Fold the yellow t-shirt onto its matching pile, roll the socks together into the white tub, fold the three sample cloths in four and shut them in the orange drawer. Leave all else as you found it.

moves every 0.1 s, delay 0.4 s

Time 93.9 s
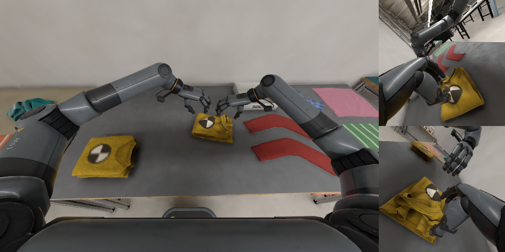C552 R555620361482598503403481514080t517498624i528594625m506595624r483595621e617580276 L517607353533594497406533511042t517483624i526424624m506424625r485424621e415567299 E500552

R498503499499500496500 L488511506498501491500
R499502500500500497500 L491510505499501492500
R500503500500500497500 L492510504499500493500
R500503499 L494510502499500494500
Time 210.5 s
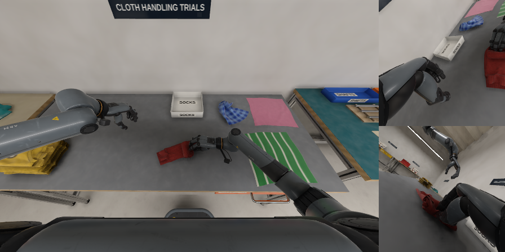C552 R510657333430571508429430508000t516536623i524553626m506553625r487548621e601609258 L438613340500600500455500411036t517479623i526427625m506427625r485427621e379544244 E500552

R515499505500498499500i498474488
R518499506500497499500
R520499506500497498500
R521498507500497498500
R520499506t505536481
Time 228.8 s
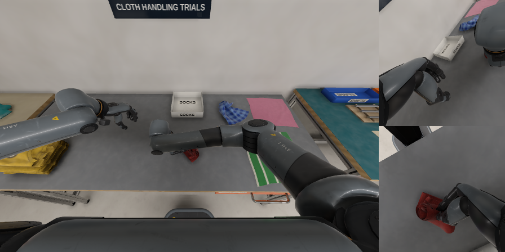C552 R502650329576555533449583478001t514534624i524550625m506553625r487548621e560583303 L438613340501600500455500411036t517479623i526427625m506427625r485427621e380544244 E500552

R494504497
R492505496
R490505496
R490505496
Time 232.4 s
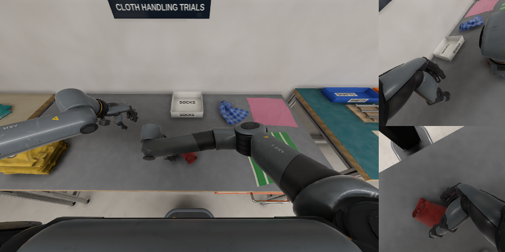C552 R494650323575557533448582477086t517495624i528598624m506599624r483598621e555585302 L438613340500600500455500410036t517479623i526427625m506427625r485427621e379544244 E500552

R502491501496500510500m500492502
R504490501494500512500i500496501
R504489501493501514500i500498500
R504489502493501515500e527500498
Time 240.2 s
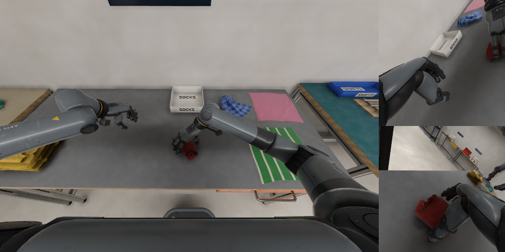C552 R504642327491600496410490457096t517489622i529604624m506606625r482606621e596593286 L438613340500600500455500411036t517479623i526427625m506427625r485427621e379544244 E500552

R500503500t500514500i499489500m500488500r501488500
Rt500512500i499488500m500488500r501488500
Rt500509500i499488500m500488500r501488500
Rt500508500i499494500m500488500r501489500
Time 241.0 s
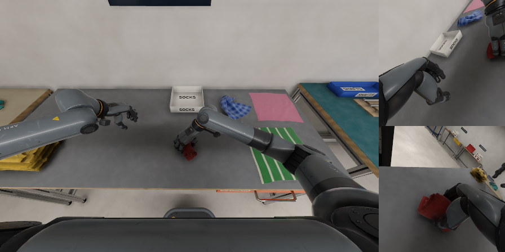C552 R503646327495600497410495457037t516520624i526572625m506576625r485575621e595593286 L438613340500600500455500411036t517479623i526427625m506427625r485427621e379544244 E500552

Rt501512497i499492498m500497499
hold
hold
Rm500498500r500499500
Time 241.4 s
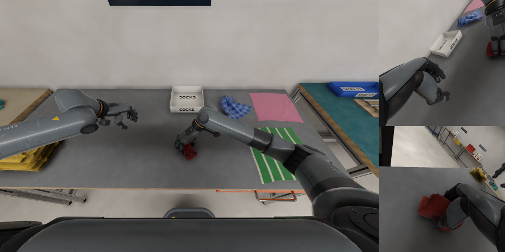C552 R503645327495600497410495457030t516523624i525568625m506570625r486567621e595593286 L438613340500600500455500411036t517479623i526427625m506427625r485427621e379544244 E500552

Rr500498500
Rt501507499i500495499m500497500
hold
Rt501506499
Rt501505499i500496499r500498500
Rt501503500i500497500
Rt501502500i500498500m500499500
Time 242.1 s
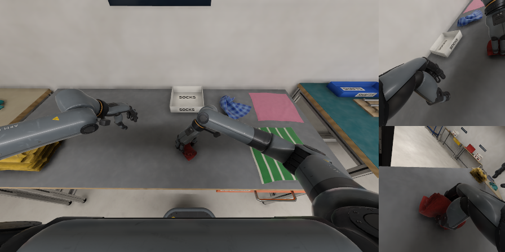C552 R503646327495600497410495457021t516528623i525564624m506567625r486562621e595593286 L438613340500600500455500411036t517479623i526427625m506427625r485427621e379544244 E500552

Rt501502500
Rt501502500r500498500
hold
Ri500498500
hold
Rt500502500
R500500500t501506499i500496499m500498499
R500498500t501511498i499494498m500497499
R500496500t501513497i499493498m500496499
R500494500
R500491500r500498499
R500489500i499494498m500497499
R500487501500501500500
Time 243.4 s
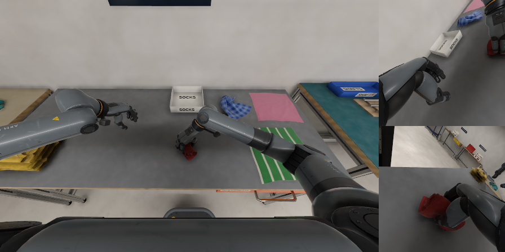C552 R503645327495600497410495457022t517527624i525564625m506566624r486560622e595593287 L438613340500600500455500411036t517479623i526427625m506427625r485427621e379544244 E500552

R500485502
R500483503500502500500
R500481505500504501500
R500480506499505501500
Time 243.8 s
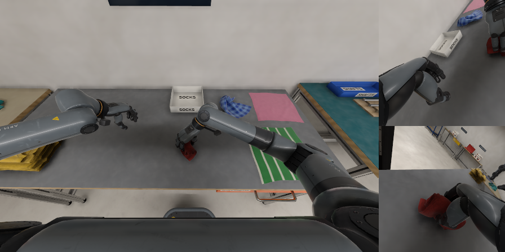C552 R503642327495600497410495457019t516529623i525563625m506565624r486559621e596592287 L438613340501600500455500411036t517479623i526427625m506427625r485427621e379544244 E500552

R500480507499505501500
R500481507499505502500
R500483506499505502500
R500487505500504501500
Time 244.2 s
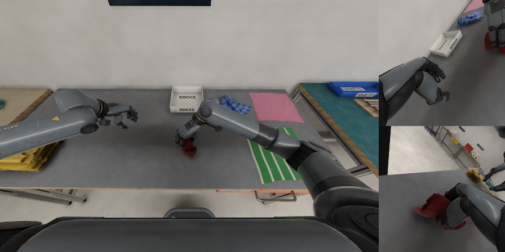C552 R503635328495600498409494460018t516529623i525562624m506565624r486559621e597590288 L438613340500600500455500411036t517479623i526427625m506427625r485427621e379544244 E500552

hold
hold
R500500500
hold
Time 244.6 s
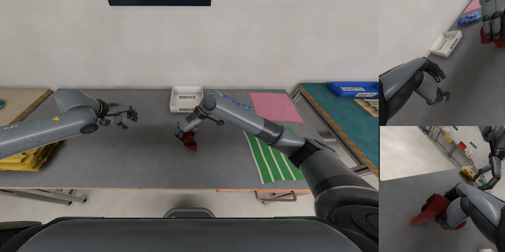C552 R503626331492600497406492467018t516529623i525562624m506565624r486559621e598588289 L438613340500600500455500411036t517479623i526427625m506427625r485427621e379544244 E500552

hold
hold
hold
hold
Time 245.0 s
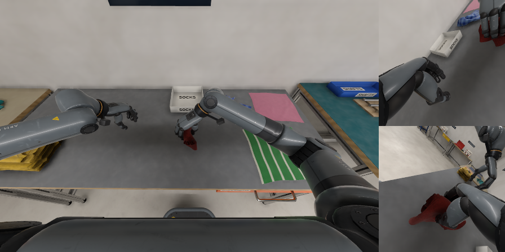C552 R503625332492600497405492469018t516529623i525562624m506565624r486559621e598588289 L438613340500600500455500411036t517479623i526427625m506427625r485427621e379544244 E500552

hold
hold
hold
hold
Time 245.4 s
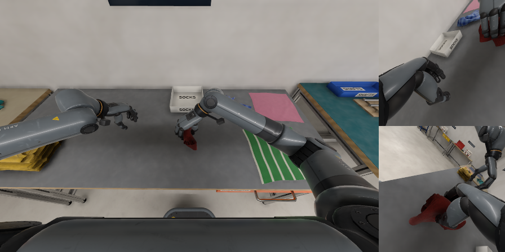C552 R503625332492600497405492469018t516529623i525562624m506565624r486559621e598588289 L438613340500600500455500411036t517479623i526427625m506427625r485427621e379544244 E500552

hold
hold
hold
hold
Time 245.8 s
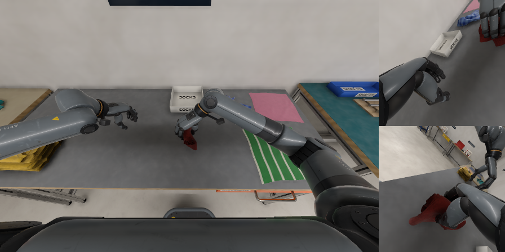C552 R503625332492600497405492469018t516529623i525562624m506565624r486559621e598588289 L438613340500600500455500411036t517479623i526427625m506427625r485427621e379544244 E500552

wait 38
R500499501
R500493507500503500500
R500487513500507500500
R501484518500509500500
R501483520500509501500
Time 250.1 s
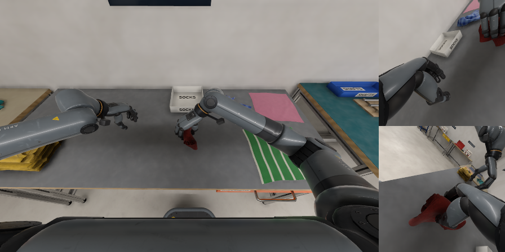C552 R503625332492600497405492469018t516529623i525562624m506565624r486559621e598588289 L438613340500600500455500411036t517479623i526427625m506427625r485427621e379544244 E500552

R500481523500510501500
R500481524500512501500
R500484525500513501500
R500487526500513501500
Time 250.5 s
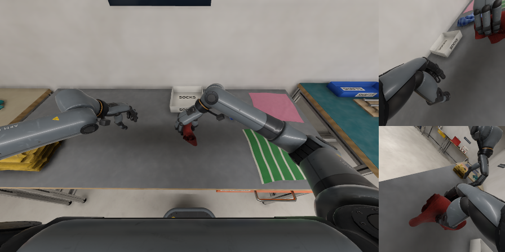C552 R503620336492600498403492476018t515529623i525562624m506565624r486559621e598586290 L438613340500600500455500411036t517479623i526427625m506427625r485427621e379544244 E500552

R501490528500513501500
R500493528501514501500
R500496528501515501500
R501497529501516501500
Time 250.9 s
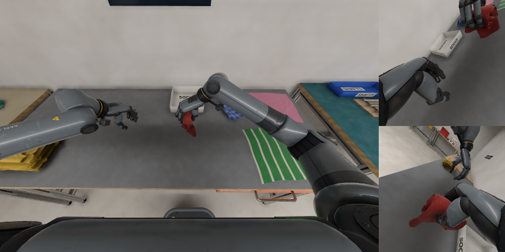C552 R503613347490599499401490493018t515529623i525562624m506565624r486559621e597583293 L438613340500600500455500411036t517479623i526427625m506427625r485427621e379544244 E500552

R501498530501516502500
R500498530501516502500
R500498531501516502500
R500498531502517503500
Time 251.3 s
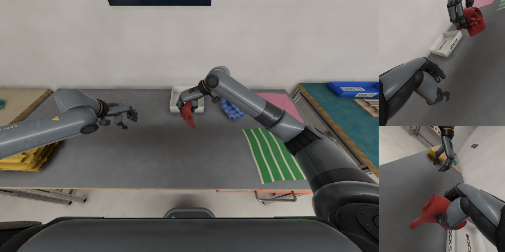C552 R503610359489599501402489514018t515529623i525562624m506565624r486559621e594582295 L438613340500600500455500410036t517479623i526427625m506427625r485427621e379544244 E500552

R500498530502517503500
R501499530502517502500
R500499530502517502500
R500500530503517502500
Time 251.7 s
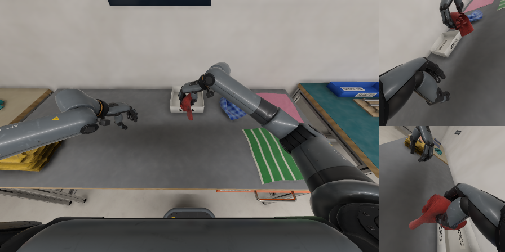C552 R503609373487599505408486537018t515530623i525562624m506565624r486559621e590581298 L438613340500600500455500410036t517479623i526427625m506427625r485427621e379544244 E500552

R499500529503517502500
R500501528503517502500
R500501527503516502500e485498507
R499502527503516501500
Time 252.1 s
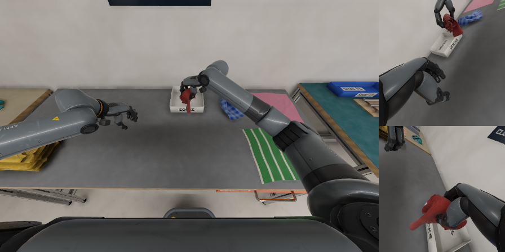C552 R503608386485598510421482558017t515530623i525562624m506565624r486559621e586581300 L438613340500600500455500410036t517479623i526427625m506427625r485427621e379544244 E500552

R500502526503515501500
R499503525503515501500
R499504524503514501500
R499504522503514501500
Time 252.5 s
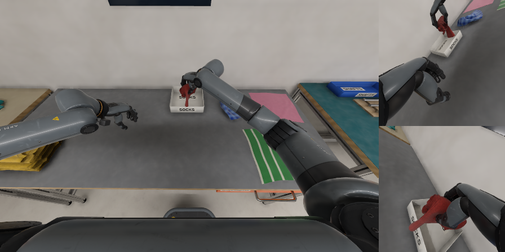C552 R503608399485597517438477575017t515530623i525562624m506565624r486559621e579581302 L438613340500600500455500410036t517479623i526427625m506427625r485427621e379544244 E500552

R500504521503513501500
R499504520503512501500
R499504518503511500500
R499504516503510500500
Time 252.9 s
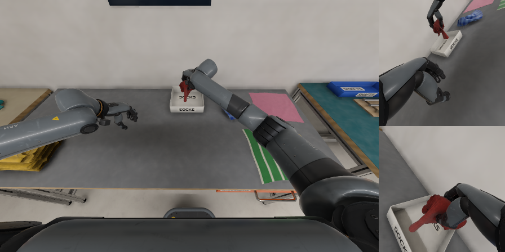C552 R503609410488596523456474586017t515530623i525562624m506565624r486559621e570580304 L438613340500600500455500410036t517479623i526427625m506427625r485427621e379544244 E500552

R499503515503509500500
R499503512502508500500
R500502507501505500500
R500500502501502500500
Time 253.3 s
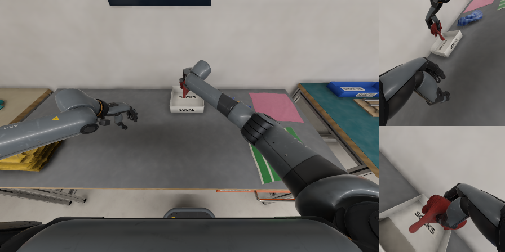C552 R503611419491595528472470591017t515530623i525562624m506565624r486559621e560578306 L438613340500600500455500410036t517479623i526427625m506427625r485427621e379544244 E500552

hold
hold
R501500500
R500502500 L500502500
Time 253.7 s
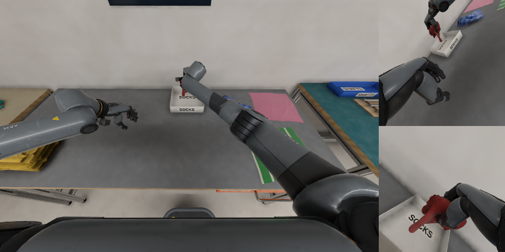C552 R503612424494595531482468593017t515530623i525561624m506565624r486559621e552575306 L438613340500600500455500410036t517479623i526427625m506427625r485427621e380544244 E500552

R500508500e500507500 L500508500e500508500
R500516500e500515500 L500516500e500516500
R501523500e500520500 L500523500e500523500
R500523500e499520500 L500524500e500524500
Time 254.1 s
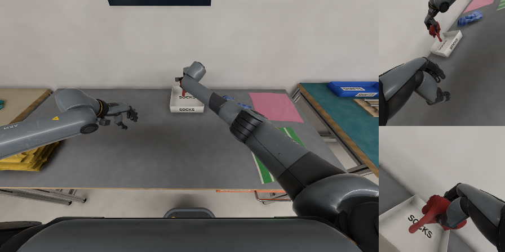C552 R503612424494595532482467593017t515530623i525561624m506565624r486559621e552575306 L438613340500600500455500411036t517479623i526427625m506427625r485427621e379544244 E500552

R500521500e499520500 L500520500e500521500
R500518500e499520500 L500518499e500519500
R500516500e501519501 L501517499e500517500
R500511500e502517501 L501512500e501512500
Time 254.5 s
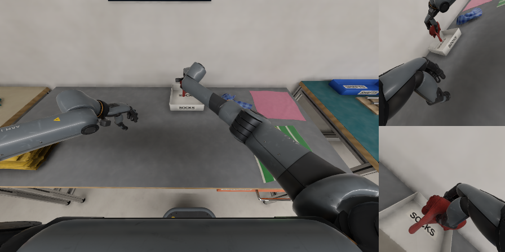C552 R503613424494595532483467593017t515530623i525561624m506565624r486559621e552575306 L438615340501600500455500411036t517479623i526427625m506427625r485427621e379545244 E500552

R500504500e502508501
hold
hold
hold
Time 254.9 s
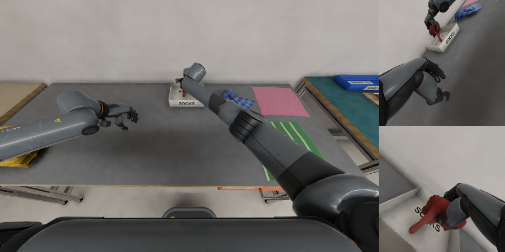C552 R503613425494595532482467593017t515530623i525561624m506565624r486559621e551575306 L438615340501600500455500410036t517479623i526427625m506427625r485427621e379545244 E500552

hold
hold
hold
hold
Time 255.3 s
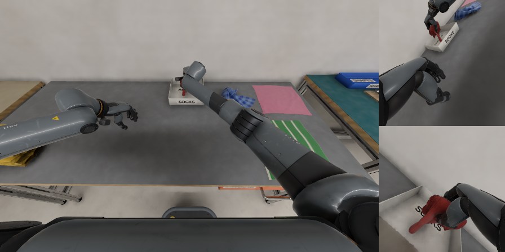C552 R503612425494594532482467593017t515530623i525561624m506565624r486559621e552575307 L438613340500600500455500411036t517479623i526427625m506427625r485427621e379544244 E500552

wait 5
R500498502501500500500
R499497504503500501500
R498497505504500501500
R499497506504500501500
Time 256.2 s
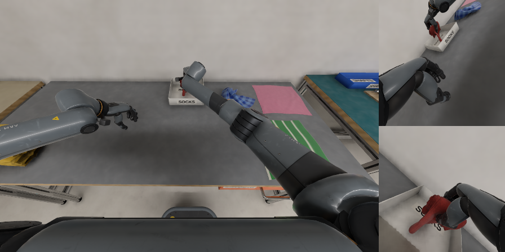C552 R503612424494595532482467593017t515530623i525561624m506565624r486559621e552575306 L438613340500600500455500411036t517479623i526427625m506427625r485427621e379544244 E500552

R499497506504501501500
R498498506504501501500
R498498505504500501500
R500498505504500500500
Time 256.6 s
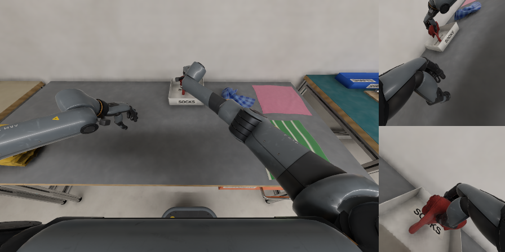C552 R502611426493593536483463591017t515530623i525561624m506565624r486559621e551574306 L438613340500600500455500411036t517479623i526427625m506427625r485427621e379544244 E500552

R500500503504500500500
R499500502503500501500
R500504500502501501500
R500508499502501501500
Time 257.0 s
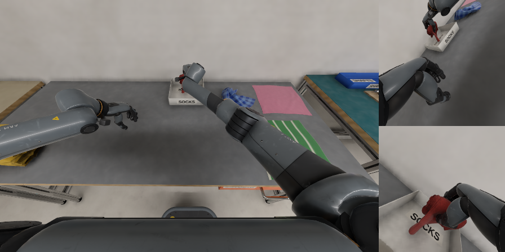C552 R502610429492591541484458589017t515530623i525561624m506565624r486559621e548573306 L438613340500600500455500411036t517479623i526427625m506427625r485427621e380544244 E500552

R501511498502501500500
R501512498501501500500
R502510497
R502507496499500500500
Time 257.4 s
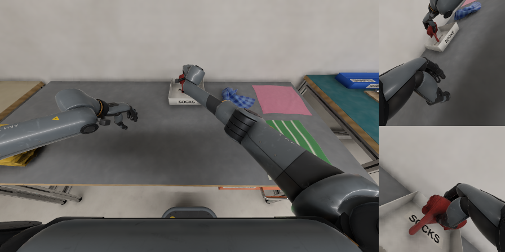C552 R501611430492589545485454588016t515530623i525561624m506565624r486559621e547574306 L438613340500600500455500411036t517479623i526427625m506427625r485427621e379544244 E500552

R502505494498499500500
R502504492498499500500
R501503491498498500500
R501502491497498499500
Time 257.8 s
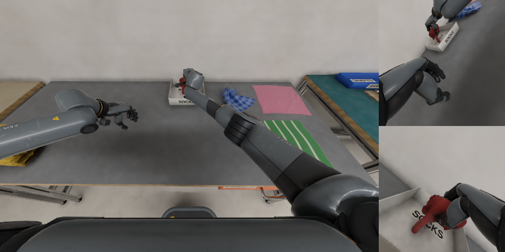C552 R502615429492588546485453587016t515530623i525561624m506565624r486559621e547577305 L438613340501600500455500411036t517479623i526427625m506427625r485427621e379544244 E500552

R501501492497498499500
R501501493497498500500
R501500495
hold
